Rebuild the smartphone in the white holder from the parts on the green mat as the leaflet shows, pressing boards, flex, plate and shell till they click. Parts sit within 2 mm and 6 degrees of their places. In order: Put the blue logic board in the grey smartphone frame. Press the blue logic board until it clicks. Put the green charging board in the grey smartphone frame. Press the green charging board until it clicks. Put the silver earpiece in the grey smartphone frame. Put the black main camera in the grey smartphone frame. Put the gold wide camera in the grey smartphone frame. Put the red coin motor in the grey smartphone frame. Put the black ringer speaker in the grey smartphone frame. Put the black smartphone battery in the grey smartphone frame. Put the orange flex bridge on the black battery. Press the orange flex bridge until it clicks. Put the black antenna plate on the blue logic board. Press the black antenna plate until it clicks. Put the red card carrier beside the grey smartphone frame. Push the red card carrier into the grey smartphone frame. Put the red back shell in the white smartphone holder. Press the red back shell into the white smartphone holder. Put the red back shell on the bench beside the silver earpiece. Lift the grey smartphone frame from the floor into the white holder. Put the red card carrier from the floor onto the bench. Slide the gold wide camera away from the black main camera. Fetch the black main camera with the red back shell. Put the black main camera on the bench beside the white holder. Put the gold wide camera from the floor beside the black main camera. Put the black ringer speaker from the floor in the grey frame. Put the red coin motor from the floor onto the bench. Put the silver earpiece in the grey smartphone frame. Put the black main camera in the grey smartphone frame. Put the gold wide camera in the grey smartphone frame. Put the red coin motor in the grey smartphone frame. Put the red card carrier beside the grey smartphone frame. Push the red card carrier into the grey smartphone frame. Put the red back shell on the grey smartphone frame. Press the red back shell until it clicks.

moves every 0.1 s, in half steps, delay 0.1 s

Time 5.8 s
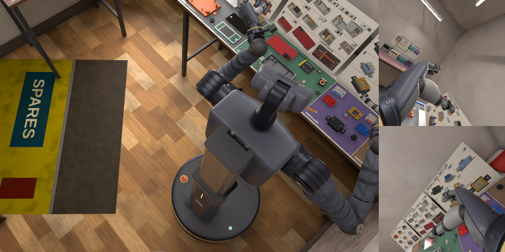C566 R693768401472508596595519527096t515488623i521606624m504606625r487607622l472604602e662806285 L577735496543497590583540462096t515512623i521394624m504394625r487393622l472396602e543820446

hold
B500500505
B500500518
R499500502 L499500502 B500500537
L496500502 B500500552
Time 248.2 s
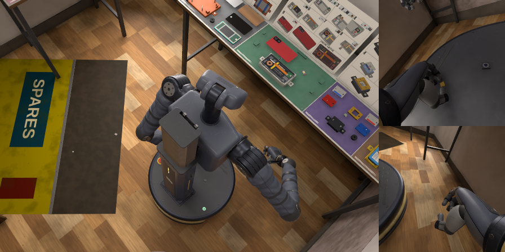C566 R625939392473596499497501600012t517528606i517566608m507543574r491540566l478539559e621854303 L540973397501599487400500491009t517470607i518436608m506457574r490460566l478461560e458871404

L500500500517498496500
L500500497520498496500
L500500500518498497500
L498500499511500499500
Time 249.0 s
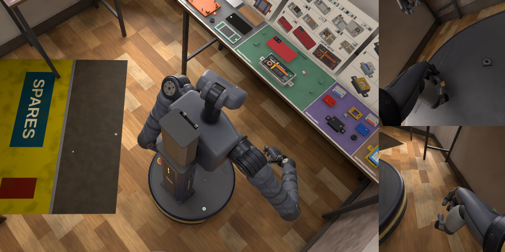C566 R625939392473596499497501600012t517528606i517566608m507543574r491540566l478539559e621854303 L541973398504600501401504490009t517470607i518436608m506457574r490460566l478461560e461867392

hold
Li501505500
Lt500498500i500504500
Li500503500
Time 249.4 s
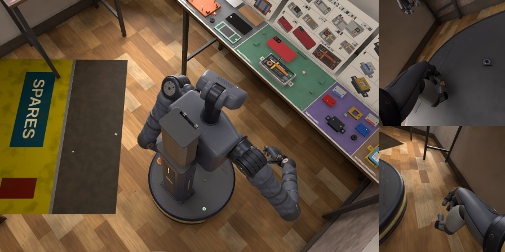C566 R625939392473596499497501600012t517528606i517566608m507543574r491540566l478539559e621854303 L541973398504600501401504490002t517466607i518441608m506457574r490460566l478461560e461867392

Lt500498500
Lt500501499i500502499r500500499l501500499
Lt501500498i501503498m500500497r500500497l501500498
L500502500t501499498i501504498l501500497
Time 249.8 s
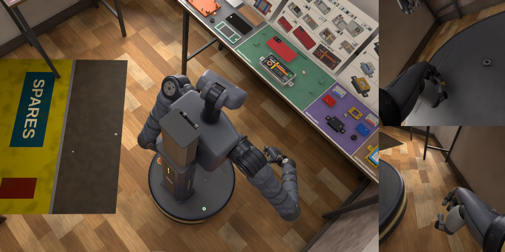C566 R625939392473596499497501600012t517528606i517566608m507543574r491540566l478539559e621854303 L541972398504600501401504490000t517465606i518443608m506457574r490460566l479461559e461867392

Lt500498499m500500497r500500497
Lt499498501i499498501m500500502r500500502l500500502
Lt500499501i500499501m500500502r500500502l500500502
Lt500499501i500498501m500500502
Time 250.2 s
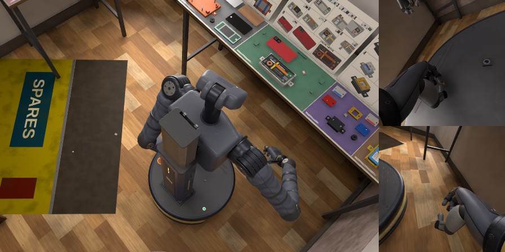C566 R625939392473596499497501600012t517528606i517566608m507543574r491540566l478539559e621854303 L541973398504600501401504490000t517463605i519445607m506457573r490460565l479461558e461867392

Li500498501m500500501r500500501l500500501
L500498500t500507502i498491501
L500494500t500510502i498490500
L500492500496500499500t500506501i499493500
L500494500487500499500t500501499i500499500
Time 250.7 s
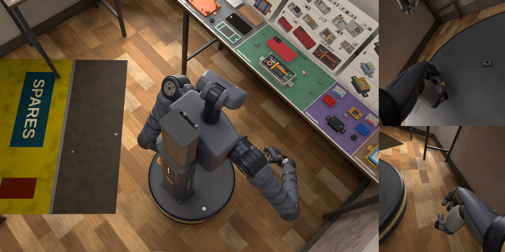C566 R625939392473596499497501600012t517528606i517566608m507543574r491540566l478539559e621854303 L541972398504600501401504490006t518468607i518437608m507457574r490460566l479461560e461867392

L502498504476500497500t500499499
L503500503464500495500
L502502501457500494500
L500502500454500494500
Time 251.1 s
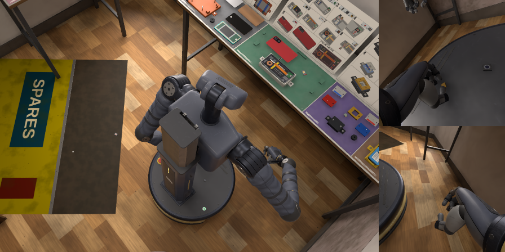C566 R625939392473596499497501600012t517528606i517566608m507543574r491540566l478539559e621854303 L541971397506599485401504489009t518470607i518436608m507457574r490460566l479461560e456871406

L497502503459500496500
L496502505470500498500
L496502505480500498500
hold
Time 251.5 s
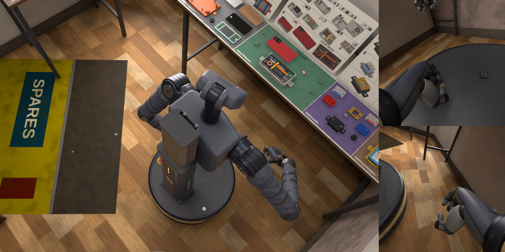C566 R625939392473596499497501600012t517528606i517566608m507543574r491540566l478539559e621854303 L541971396509590458401504488008t518470607i518436608m507457574r490460566l479461560e459875435

L500500500496500499500
hold
hold
L500504500500502500500
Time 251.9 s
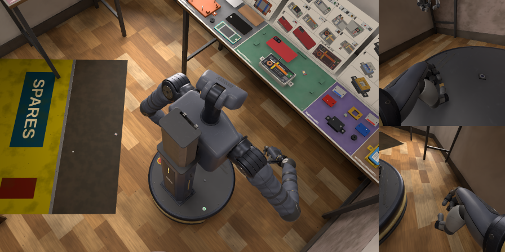C566 R625939392473596499497501600012t517528606i517566608m507543574r491540566l478539559e621854303 L541971396510588454401504487008t518470607i518436608m507457574r490460566l479461560e461875440

L500506500502504501500
L500504503502504501500
L500502500
hold
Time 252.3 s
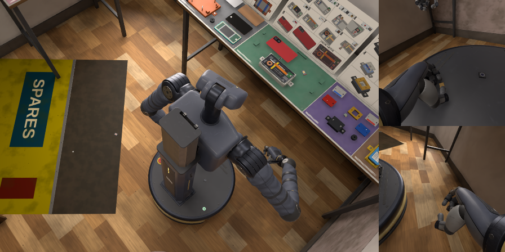C566 R625939392473596499497501600012t517528606i517566608m507543574r491540566l478539559e621854303 L541972396508588454401504489008t518470607i518436608m507457574r490460566l479461560e462876441

hold
hold
hold
Lt500496500i501505500
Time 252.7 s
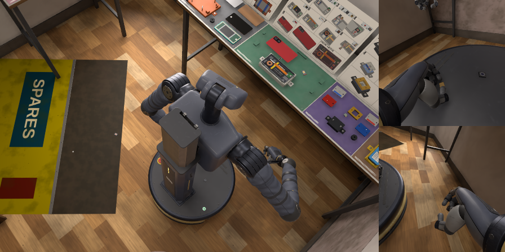C566 R625939392473596499497501600012t517528606i517566608m507543574r491540566l478539559e621854303 L541972396508588454401504490008t518470607i518436608m507457574r490460566l479461560e462876441

hold
Li501505500
Lt500498500i500503500
Lt500498500
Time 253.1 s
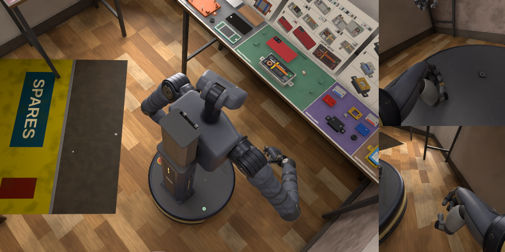C566 R625939392473596499497501600012t517528606i517566608m507543574r491540566l478539559e621854303 L541972396508588454401504490003t518466607i519441608m507457574r490460566l479461560e462876441

Lt500501500
Lt500501499i500502499m500500499r500500499l500500499
Lt500499500i500500499m500500501r499500500l501500500
Lt500498499i500502499m500500499r500500499l500500499
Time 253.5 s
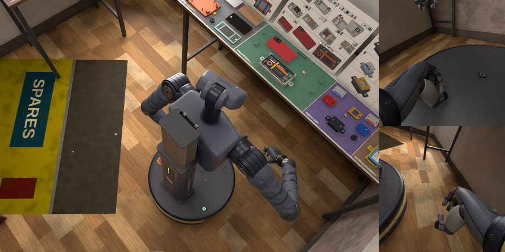C566 R625939392473596499497501600012t517528606i517566608m507543574r491540566l478539559e621854303 L541972396508588454401504490001t518466606i519443608m507457574r490460566l479461560e462876441

Lm500500498r500499498l500500498
Li500501500m500500497r500500497
Lt500500501i500498501m500500502r500500501l500500501
Lt500500501m500500502
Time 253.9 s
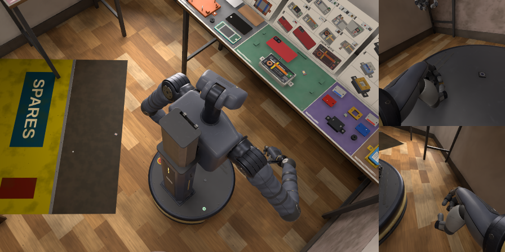C566 R625939392473596499497501600012t517528606i517566608m507543574r491540566l478539559e621854303 L541972396508588454401504490000t518464606i519444607m507457572r490459564l478461558e462876441

L500496500t500506501i499493501
L499484502t500509502i499493500
L497472503503504497500t500507501
L485466508514510493500t500502500
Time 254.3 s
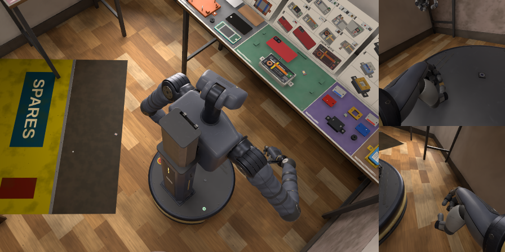C566 R625939392473596499497501600012t517528606i517566608m507543574r491540566l478539559e621854303 L541971396508588454401504490006t518469607i518438608m507457574r490460566l478461560e461875441

L472464513523518489500t500500499
L461464517533526484500
L459466520540528482500
L456470520540528482500
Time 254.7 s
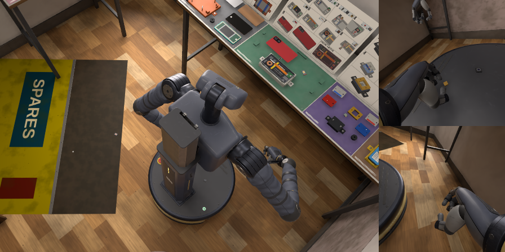C566 R625939392473596499497501600012t517528606i517566608m507543574r491540566l478539559e621854303 L536963400510594468401512504010t518471607i518436608m507457574r490460566l478461560e451870439

L460474518536526484500
L470480516528520487500
L481486510518514492500
L490494505
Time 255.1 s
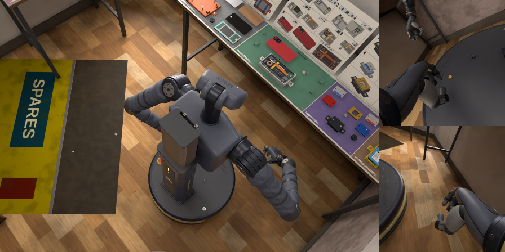C566 R625939392473596499497501600012t517528606i517566608m507543574r491540566l478539559e621854303 L528958404518598490406520526010t518471607i518436608m507457574r490460566l478461560e441863437

L499498502503502497500
L500500500
hold
Lt500499500i500499500
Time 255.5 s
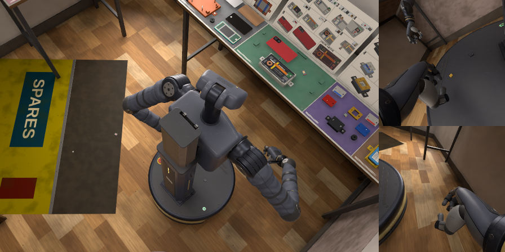C566 R625939392473596499497501600012t517528606i517566608m507543574r491540566l478539559e621854303 L527957405520598494407521530010t518471607i518436608m507457574r490460566l478461560e440861437

Lt515492503i499489505m499500508r500500502
Lt537475499i500466511m498487534r499499521l501502506
Lt545458487i502436497m497442550r496469550l496490532
Lt532447473i509437484m498399523r493416542l486453543
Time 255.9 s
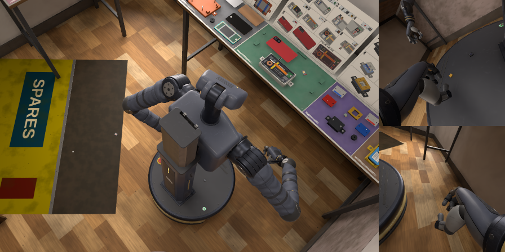C566 R625939392473596499497501600012t517528606i517566608m507543574r491540566l478539559e621854303 L527957405520598494407521530009t535463610i517421615m506457587r490461572l479462561e440861437

Lt503447466i509460480m500406491r493400507l480425523
Lt489465477i507486490r497434485l483432495
Lt495486487i503496495m501486489l492466486
Lt497500502i502503503m500508507r501500500l500490493
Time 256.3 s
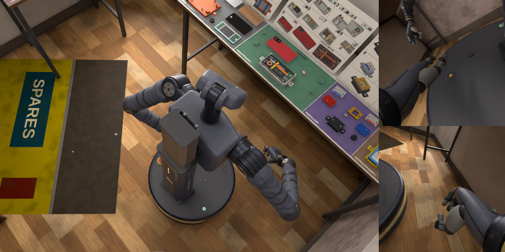C566 R625939392473596499497501600012t517528606i517566608m507543574r491540566l478539559e621854303 L527957405520598493407521530031t563401576i526358599m504351606r483364606l460392598e440861437

Lt496509511i502510509m500553523r502532516l503509506
Lt487515517i502523518m501598500r505583506l509545513
Lt478519516i501527518m501595451r506595463l517576488
Lt479515509m500554442r505561439l516564458
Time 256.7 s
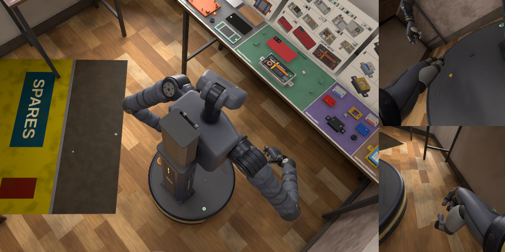C566 R625939392473596499497501600012t517528606i517566608m507543574r491540566l478539559e621854303 L527957405520598494407521530003t554406585i529369609m505407626r485401620l462400601e440861437

Lt486506502i500510505l514529453
Lt493503501i500504502l505503474
Lt499503502m500499494r500499495l500500495
Ll500500498
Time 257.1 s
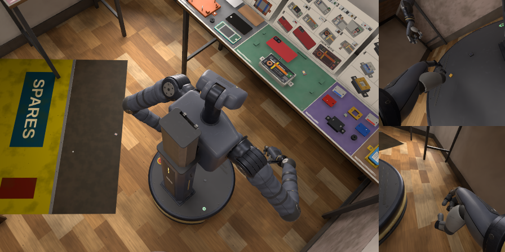C566 R625939392473596499497501600012t517528606i517566608m507543574r491540566l478539559e621854303 L527957405520598494407521530000t533419594i529389621m505461569r490462560l479463557e440861437

L500506500t500502500l500500498
L502522501t500501499
L502538501t499500499
L502544501
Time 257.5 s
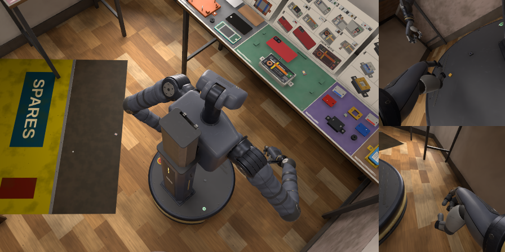C566 R625939392473596499497501600012t517528606i517566608m507543574r491540566l478539559e621854303 L527959405520598494407521530000t533422594i529390621m505460564r490462558l478463555e441862437

L500546500
L500544500
L500536500
L502526501
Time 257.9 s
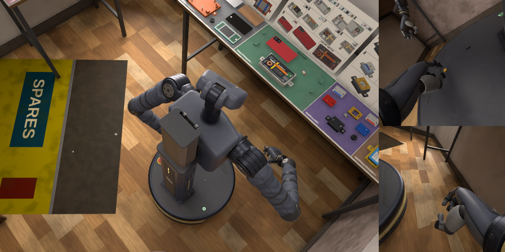C566 R625939392473596499497501600012t517528606i517566608m507543574r491540566l478539559e621854303 L527969405520598493407521530000t532422594i529390621m505460564r490462558l478463555e447867437

L500516500
L500506500
hold
hold
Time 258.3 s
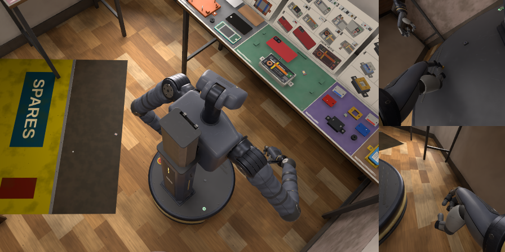C566 R625939392473596499497501600012t517528606i517566608m507543574r491540566l478539559e621854303 L527973405520598493407521530000t532422594i529390621m505460564r490462558l478463555e450869437

L506500505
L511500509
L514500512
L514500512
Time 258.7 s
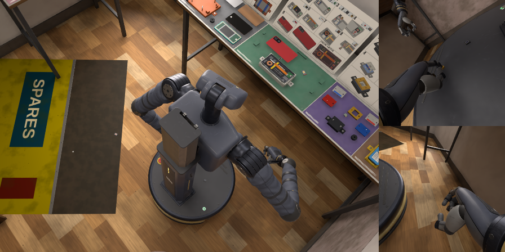C566 R625939392473596499497501600012t517528606i517566608m507543574r491540566l478539559e621854303 L528973407520598493407521530000t532422594i529390621m505460564r490462558l478463555e450870438

L515500513
L515500513
L515500513
L514500512
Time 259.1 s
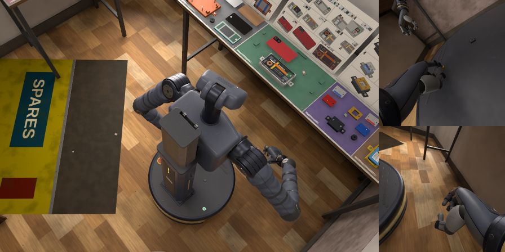C566 R625939392473596499497501600012t517528606i517566608m507543574r491540566l478539559e621854303 L532973409520598494407521530000t532422594i529390621m505460564r490462558l478463555e452870441

L514500512
L514500512
hold
hold
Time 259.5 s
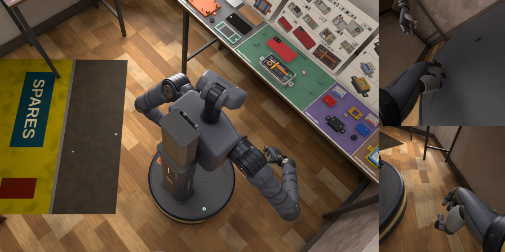C566 R625939392473596499497501600012t517528606i517566608m507543574r491540566l478539559e621854303 L534973412520598493407521530000t532422594i529390621m505460564r490462558l478463555e454871443

hold
L511502494
L522502487i499501501
L527500481
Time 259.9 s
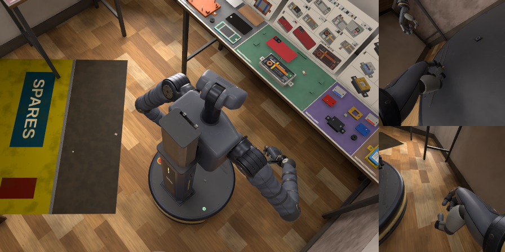C566 R625939392473596499497501600012t517528606i517566608m507543574r491540566l478539559e621854303 L536973411520598493407521530000t532422594i529390621m505460564r490462558l478463555e455872443

L526500483
L524500481i500499500
L526500483
L527500481i501500500
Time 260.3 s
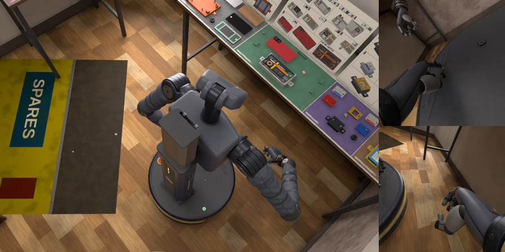C566 R625939392473596499497501600012t517528606i517566608m507543574r491540566l478539559e621854303 L541973407520598493407521530000t532422594i528390622m505460564r490462558l478463555e457874439

L527500481i501502500
L524500481
L524502481i500500499
L526502483
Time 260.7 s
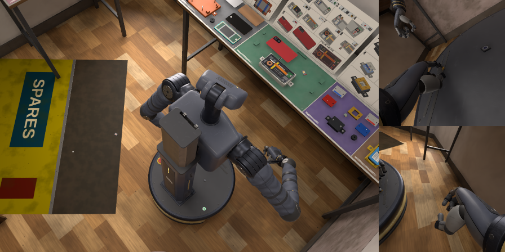C566 R625939392473596499497501600012t517528606i517566608m507543574r491540566l478539559e621854303 L547973403520598493407521530000t532422594i529391622m505460564r490462558l478463555e461876436

L526500483i500498499
L526500483i501500500
L526500483
L527500484
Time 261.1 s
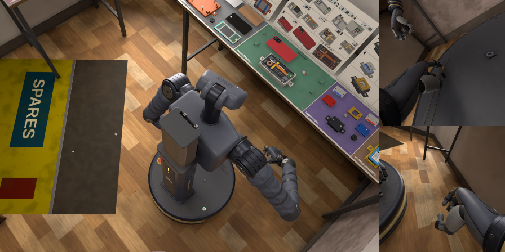C566 R625939392473596499497501600012t517528606i517566608m507543574r491540566l478539559e621854303 L552973399520598493407521530000t532422594i529390621m505460564r490462558l478463555e464878432

L526500483
L527500481i499500500
L524500481
L526500483
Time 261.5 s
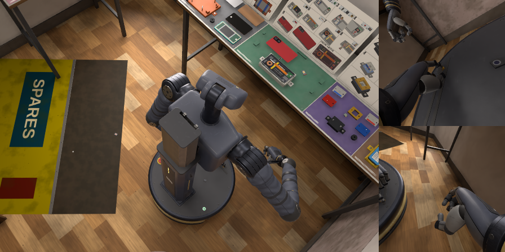C566 R625939392473596499497501600012t517528606i517566608m507543574r491540566l478539559e621854303 L558973396520598493407521530000t532422594i529391621m505460564r490462558l478463555e468880428

L524500481i500500501
L526500483
L526500483
L526500483i500499500
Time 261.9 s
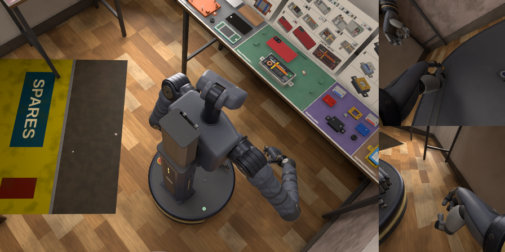C566 R625939392473596499497501600012t517528606i517566608m507543574r491540566l478539559e621854303 L564973392520598493407521530000t532422594i529390622m505460564r490462558l478463555e473881424

L526500483
L526502483i500500499
L523500483i500501500
L514500491
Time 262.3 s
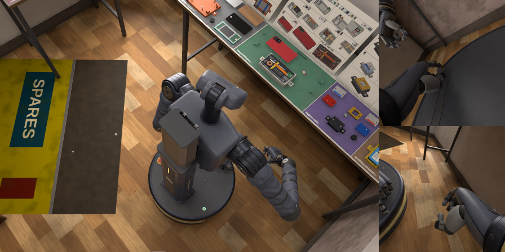C566 R625939392473596499497501600012t517528606i517566608m507543574r491540566l478539559e621854303 L569973388520598493407521530000t532422594i528390621m505460564r490462558l478463555e477882420

Li501500500
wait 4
L497502500
Li500501500
hold
hold
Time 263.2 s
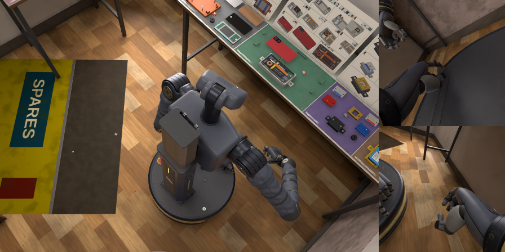C566 R625939392473596499497501600012t517528606i517566608m507543574r491540566l478539559e621854303 L570973387520598493407521530000t532422594i529389621m505460564r490462558l478463555e479882419

R485516492499500510500t500501500i500498499 L500494500i499501501
R471534485500498521500t501504499i501496498m500500498r500501498l501500499 L500488500i499502501
R456550480500498530500t500501500i500498499m500500501r499500500l501500500 L500484500i500501500
R447558475499498537500i500501500 L500486500
